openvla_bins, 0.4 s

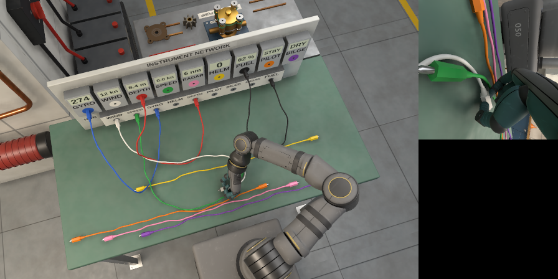R 46 173 1198, -57 35 74, 27 93 -23, 2, tips 16 29 90, 15 50 91, 5 37 59. Base. Camera 1181, -1 -37 -93

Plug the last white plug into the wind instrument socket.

128 128 128 128 128 128 0 128 129 127 128 127 128 128 128 127 128 128 128
